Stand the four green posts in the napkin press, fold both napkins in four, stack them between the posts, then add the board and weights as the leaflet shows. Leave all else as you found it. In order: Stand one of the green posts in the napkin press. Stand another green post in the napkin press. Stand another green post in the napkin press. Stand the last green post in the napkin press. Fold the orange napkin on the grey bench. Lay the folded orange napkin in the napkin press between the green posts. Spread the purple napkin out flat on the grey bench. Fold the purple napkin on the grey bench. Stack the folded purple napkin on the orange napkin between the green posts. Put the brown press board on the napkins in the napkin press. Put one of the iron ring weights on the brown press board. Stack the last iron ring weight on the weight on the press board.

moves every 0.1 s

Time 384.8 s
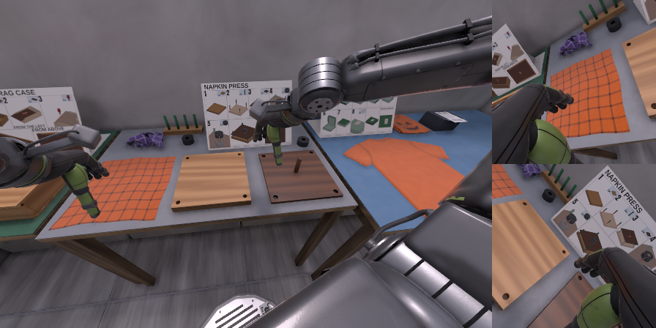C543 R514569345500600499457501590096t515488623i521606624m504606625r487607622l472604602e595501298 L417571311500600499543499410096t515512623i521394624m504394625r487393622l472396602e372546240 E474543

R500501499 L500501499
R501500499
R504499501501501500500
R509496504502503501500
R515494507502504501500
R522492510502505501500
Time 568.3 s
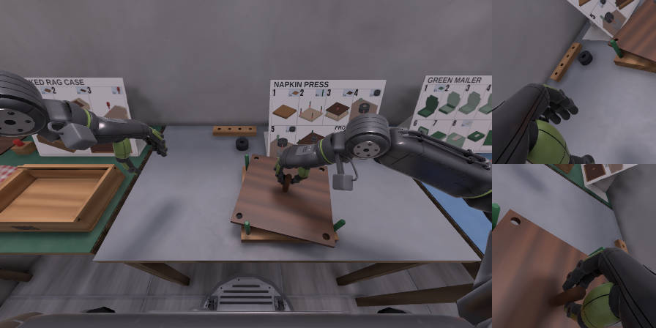C548 R528593324501600506410498543007t510536623i525558624m506558624r490543556l478542551e619561283 L439572325500600500449500414060t515490624i521416626m504416626r487415622l473413609e367543259 E500548

Rt504517494
R500499499t505517494
hold
R500498499
R500493499
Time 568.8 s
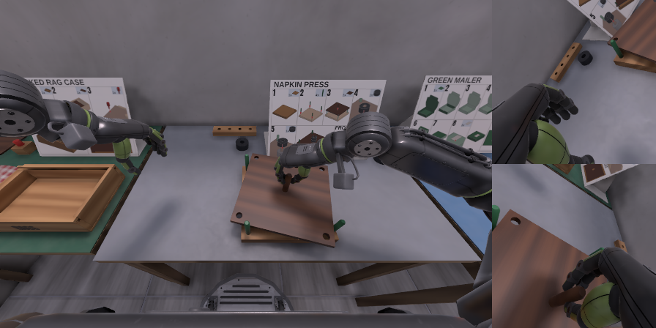C548 R528593324501600506410498543008t511535624i525558624m507558624r490543556l478542551e618561283 L439573325500600500449500414060t515490624i521416626m504416626r487415622l473413609e367543259 E500548

R500488499t506518493
R500485499
R500484499
R500485499t507518494i496486494m499493496
R500485498
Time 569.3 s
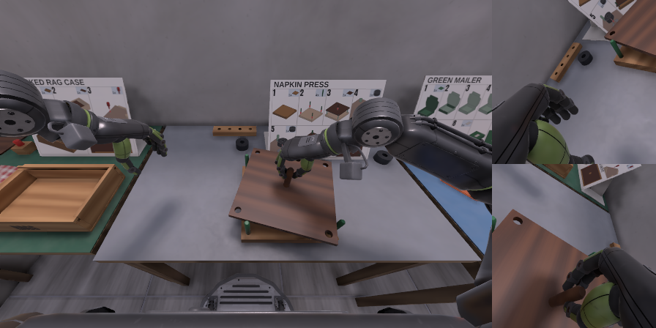C548 R528586324501600506410498543008t512535623i525559624m507557624r490543556l478542551e618558284 L439573325500600500449500414060t515490624i521416626m504416626r487415622l473413609e367543259 E500548

R500485499
R500485499
R500485499
R501486498t507519493m500494497
R501490499
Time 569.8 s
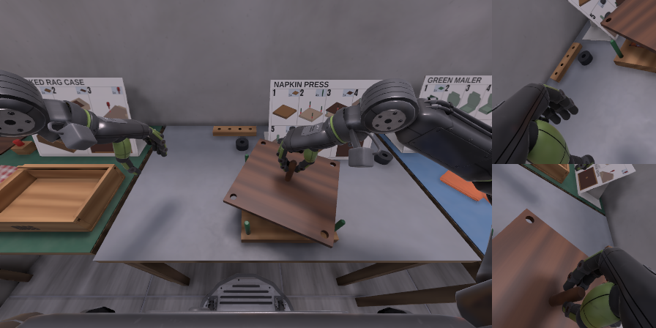C548 R528578324501600506410499543008t513534624i524559625m506556623r490543556l478542551e617555286 L439573325500600500449500414060t515490624i521416626m504416626r487415622l473413609e367543259 E500548

hold
hold
hold
Rm500496498
hold
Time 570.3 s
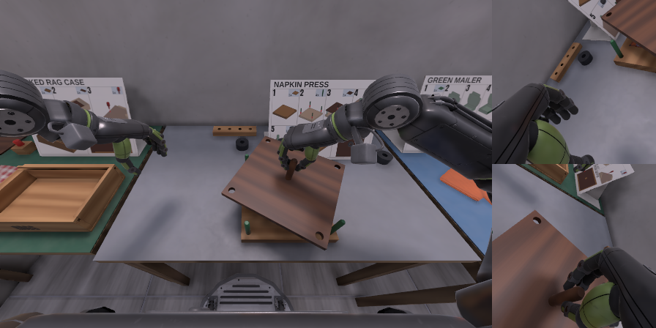C548 R528577324501600506410499543008t515534624i524559625m506555623r490543556l478542551e617555286 L439573325500600500449500414060t515490624i521416626m504416626r487415622l473413609e367543259 E500548

R500500499500498500500
R500500499500496500500
R500499499500495500500
R500499499500495500500
R500500499499494500500
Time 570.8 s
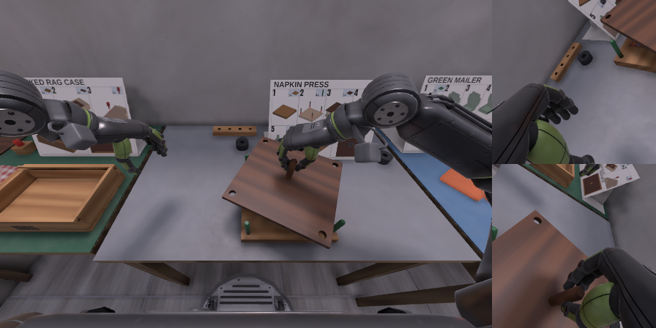C548 R528577324501600506407499537008t515534624i524560625m506556623r490543556l478542551e616555286 L439573325500600500449500414060t515490624i521416626m504416626r487415622l473413609e367543259 E500548

R501500499499493500500
R501499499500492500500m500497499
R501499499500492499500
R500500499500492499500
R500500499499491500500
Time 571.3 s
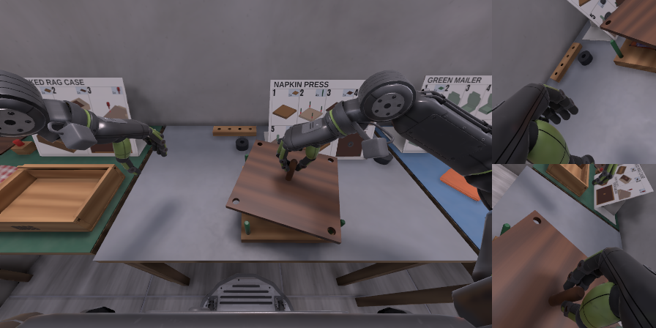C548 R528578324501600505403500523008t515534624i524560625m506556623r490543556l478542551e615556288 L439573325500600500449500414060t515490624i521416626m504416626r487415622l473413609e367543259 E500548

R500499500499491500500
R500499499500492499500
R500500499500492499500
R500500499500493499500e497497504
R501500499499494500500
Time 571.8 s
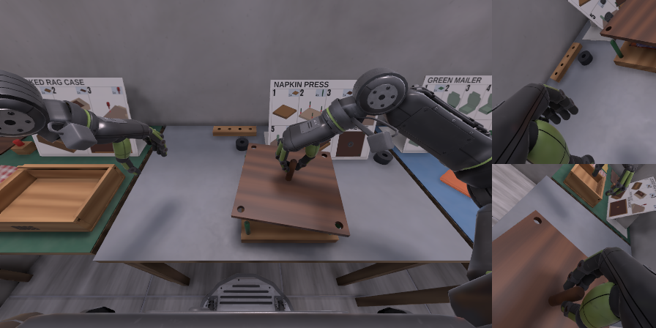C548 R528578324502600504400502508008t515534624i524560625m506556623r490543556l478542551e614557290 L439573325500600500449500414060t515490624i521416626m504416626r487415622l473413609e367543259 E500548

R501499499499494500500
R500499499500495500500
R500499499500496500500
hold
R501500499500498499500
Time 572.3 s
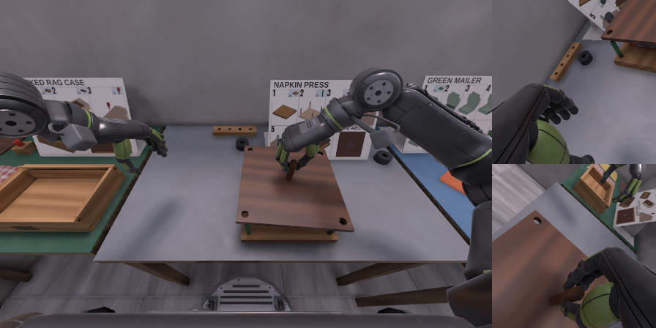C548 R528578325502600503400502500008t515534624i524560625m506556623r490543556l478542551e613557291 L439573325500600500449500414060t515490624i521416626m504416626r487415622l473413609e367543259 E500548

hold
R500499499500500500500t504520492i497484493m500498499
hold
hold
hold
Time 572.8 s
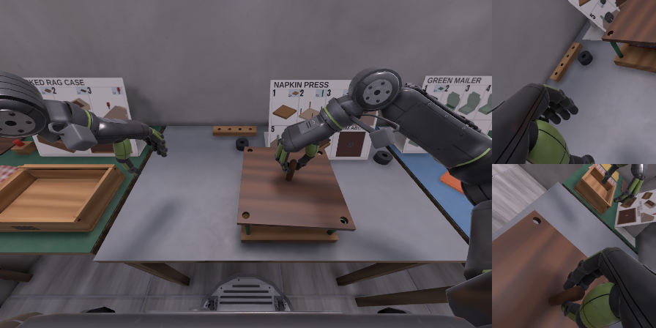C548 R528579325502600503400502499008t515535624i524560625m506556623r490543556l478542551e612557291 L439573325500600500449500414060t515490624i521416626m504416626r487415622l473413609e367543259 E500548

R500500499501499500500
R500500499501498500500
R500500499500497501500
R500500500500497501500
R500500500500497500500
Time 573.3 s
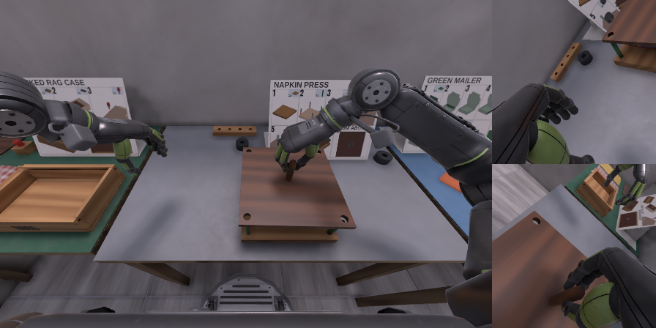C548 R528579325501600504400501496008t515535624i524560625m506556623r490543556l478542551e612558291 L439573325500600500449500414060t515490624i521416626m504416626r487415622l473413609e367543259 E500548

R501500499
R501500499501499500500
hold
hold
hold
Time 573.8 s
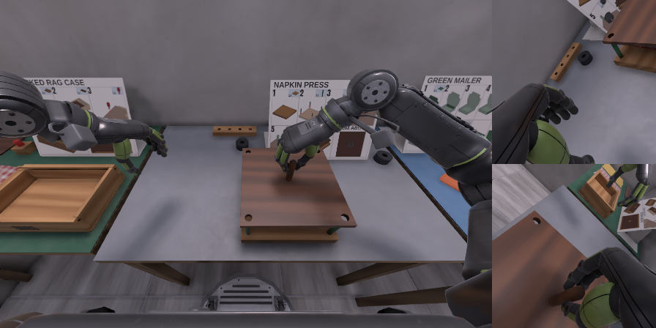C548 R528579325501600505400502494008t515535624i524560625m506556623r490543556l478542551e612558292 L439573325500600500449500414060t515490624i521416626m504416626r487415622l473413609e367543259 E500548

R500501499
R500503498500500501500
R501504498501500501500
R501504499
R501504499
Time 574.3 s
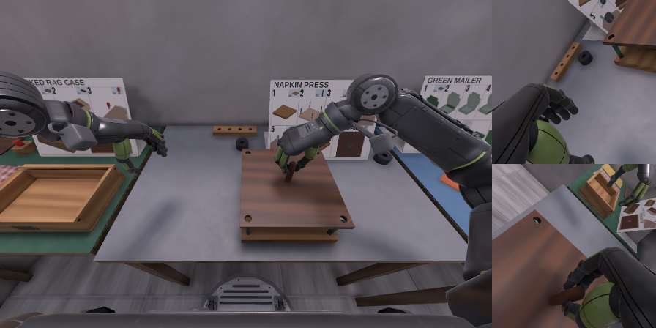C548 R528581325500600506400501494008t515535624i524560625m506556623r490543556l478542551e613559291 L439573325500600500449500414060t515490624i521416626m504416626r487415622l473413609e367543259 E500548

R500505499
R500505499
R500504499
R501503499
R501503499
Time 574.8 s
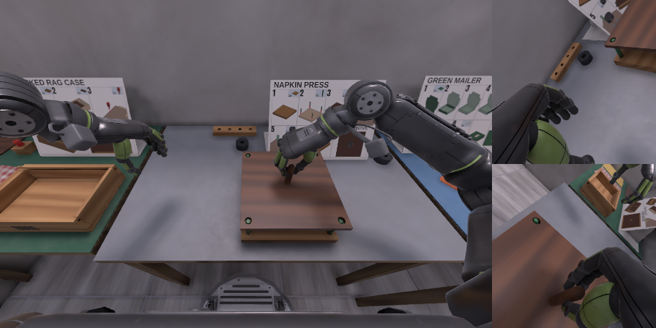C548 R528584325501600506400501494008t515535624i524560625m506556623r490543556l478542551e613561290 L439573325500600500449500414060t515490624i521416626m504416626r487415622l473413609e367543259 E500548

R500502499
Rt504519493m501498499
hold
hold
R501501499
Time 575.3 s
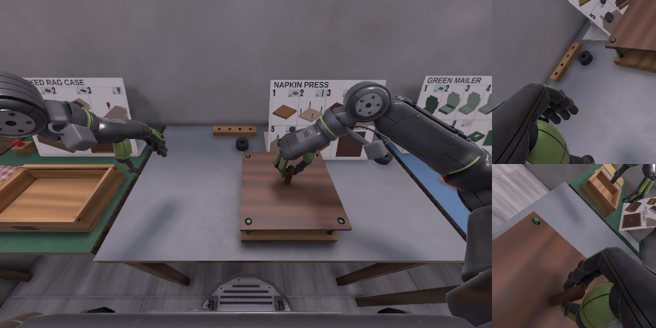C548 R528584325500600506400501494009t515535624i524560625m507557623r490543556l478542551e613561290 L439573325500600500449500414060t515490624i521416626m504416626r487415622l473413609e367543259 E500548

R501503499
R501505498
R500505498m500498500
R500505499
R500505500
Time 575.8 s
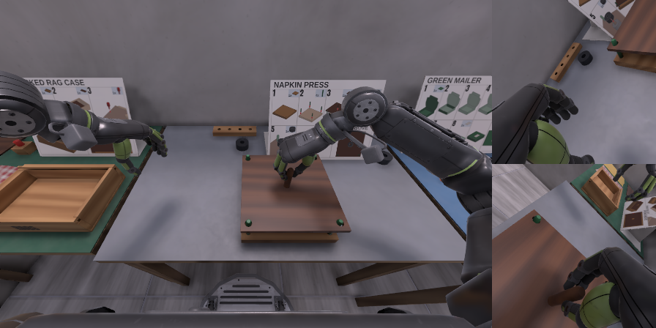C548 R528587325500600506400501494009t515535624i524560625m507557624r490543556l478542551e613562289 L439573325500600500449500414060t515490624i521416626m504416626r487415622l473413609e367543259 E500548

R500505499
R500505499
R501505499
R501505499
R501505499
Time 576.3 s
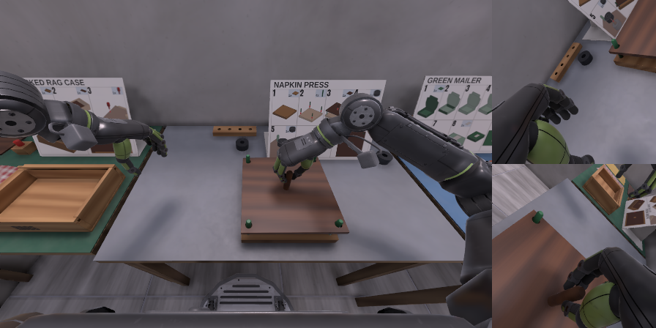C548 R528590325500600506400501494009t515535624i524560625m507557624r490543556l478542551e613563289 L439573325500600500449500414060t515490624i521416626m504416626r487415622l473413609e367543259 E500548

R500505499
R500505499
R500504499
R500504499
R500505499
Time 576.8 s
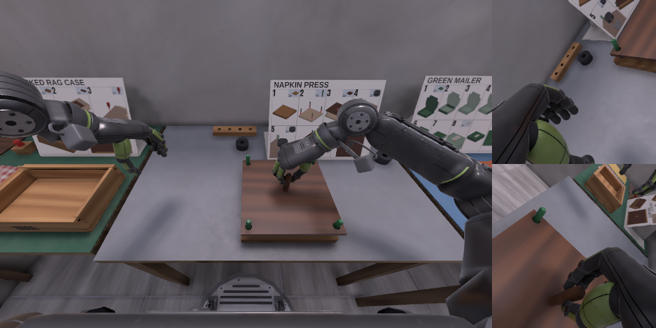C548 R528593325500600506400501494009t515535624i524560625m507557624r490543556l478542551e614565288 L439573325500600500449500414060t515490624i521416626m504416626r487415622l473413609e367543259 E500548

R500505499
R501505499
R501505499e502498499
R501505499e502497499
R500504499
